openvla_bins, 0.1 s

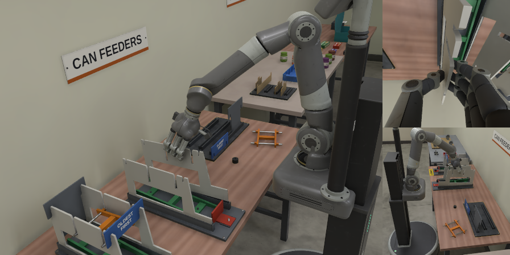R -58 94 1406, -33 79 52, -48 33 -81, 0, tips 0 -14 175, 30 10 178, 0 10 178, -30 10 177. Base. Camera 1748, -7 -88 -46

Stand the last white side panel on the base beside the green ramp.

128 129 128 128 128 129 0 128 128 128 128 127 127 128 128 128 128 128 128 128 128 128
